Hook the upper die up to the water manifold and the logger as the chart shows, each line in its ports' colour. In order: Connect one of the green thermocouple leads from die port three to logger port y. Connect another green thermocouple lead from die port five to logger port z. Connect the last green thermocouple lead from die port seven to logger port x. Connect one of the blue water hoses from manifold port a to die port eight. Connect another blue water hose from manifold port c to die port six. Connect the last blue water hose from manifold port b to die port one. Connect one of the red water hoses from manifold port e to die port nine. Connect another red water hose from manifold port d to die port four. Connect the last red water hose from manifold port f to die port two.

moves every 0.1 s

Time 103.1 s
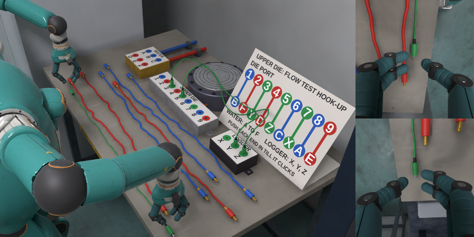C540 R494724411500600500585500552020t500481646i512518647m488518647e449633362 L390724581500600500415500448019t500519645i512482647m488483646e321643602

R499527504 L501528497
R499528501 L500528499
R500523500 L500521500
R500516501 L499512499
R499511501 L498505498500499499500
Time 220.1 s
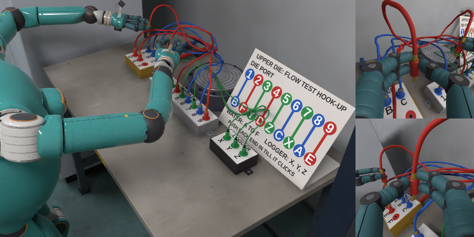C540 R497689586519497598596523482008t500486645i512510646m488512647e478680456 L468688622598518498500488401008t500513644i512489645m488487646e337672606

R486539498503528491500e483525518 L487534490505483492500
R487540496499532492500e476525526 L486537490506482492500
R488537494495535494500 L487536492506480494500
R490533492491537497500e458534535 L489534493506479497500
R493527492487534499500e452535533 L494528495506480500500
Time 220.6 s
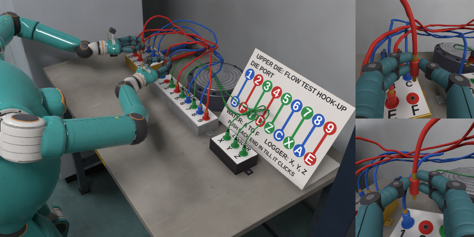C540 R491709583569496572572507431008t500486645i512510646m488512647e464695470 L461706618594506532533496406008t500513644i512489645m488487646e336677605

R496524492486529501500e452527529 L498526497504482502500
R498517494489521501500e461515523 L503518498503486503500
R499513498494512501500e474508515 L505513496501491503500
R500508500498505501500e486504508 L505506497501495502500
R500502501499502500500
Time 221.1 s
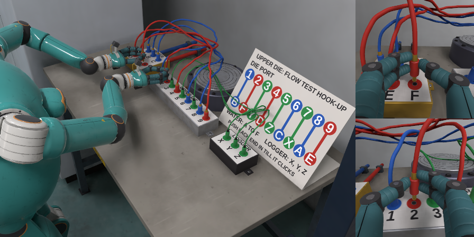C540 R490719580588507547547495412008t500486645i512510646m488512647e447703481 L461715616585508552552502415008t500513644i512489645m488487646e344684604

L501500500500500500500
R500500500
hold
hold
R501503501 L501502501
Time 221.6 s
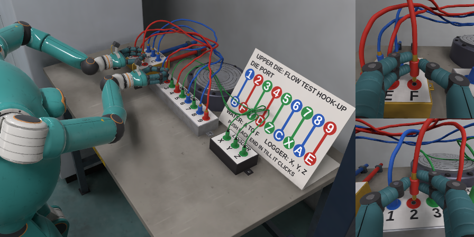C540 R490719580589507546546494412008t500486645i512510646m488512647e446703481 L462716616585508552552503415008t500513644i512489645m488487646e344684604

R502507503 L502506501
R502508503e494505501 L502507501
R502505501e494507499 L501506500
R501506500 L501505500
R500505500500500500500 L500505500
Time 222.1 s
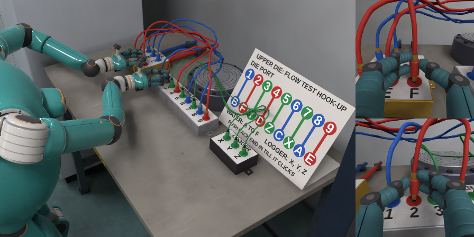C540 R491722581589507546546495412008t500486645i512510646m488512647e444705481 L463718617585508552552503415008t500513644i512489645m488487646e345686603

R499508500 L500509500
R500510500 L500510500
R500512500 L500511500
R500513500 L499513500
R501513500 L500513500
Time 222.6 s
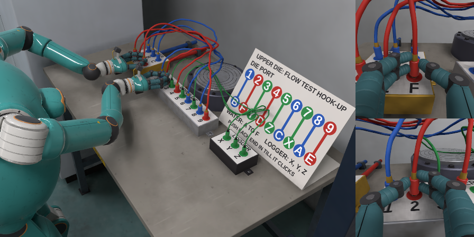C540 R490726581588507546546495412008t500486645i512510646m488512647e441706482 L463722617585506552552503415008t500513644i512489645m488487646e346689602

R501515500 L500514500
R501515500 L499514500
R501513500499500502500 L499512500
hold
hold
